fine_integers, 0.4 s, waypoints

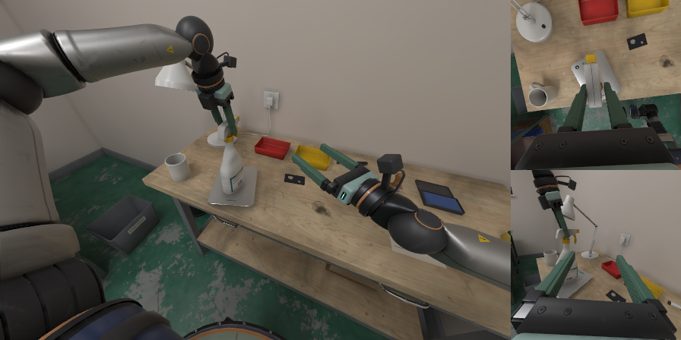R 481 51 1067, 59 80 1, 80 -59 0, 80. L 510 304 1066, 32 -1 -95, -5 -100 -1, 31. Camera 117 35 1304, 69 31 -65, 41 -91 0
48114,5102,106681,-16465,-8331,-16728,7993,51037,30397,106603,-30973,809,-5018,3068

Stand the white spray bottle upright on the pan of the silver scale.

48136,5112,106682,-16470,-8331,-16726,7993,51034,30392,106368,-30961,808,-5088,4952
